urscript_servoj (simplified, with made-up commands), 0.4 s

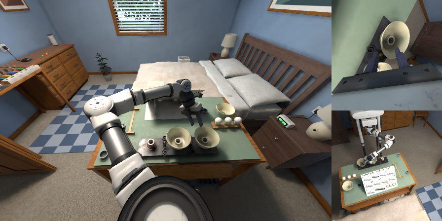R joints -44 96 92 107 54 76 -19, 634 -171 174, -36 -39 -85, -54 -65 53, 45. Torso joints 664. Base. Head 0 45. Camera 251 0 658, 71 0 -71, 0 -100 0
servoj([-0.7647, 1.6715, 1.5974, 1.8762, 0.9420, 1.3346, -0.3285])
rq_move(151)
set_torso([0.664])
set_base([0.000, 0.000, 0.0000])
set_head([-0.0013, 0.7836])

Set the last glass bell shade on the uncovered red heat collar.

servoj([-0.7642, 1.6734, 1.5934, 1.8731, 0.9375, 1.3395, -0.3280])
set_base([0.000, 0.000, 0.0019])
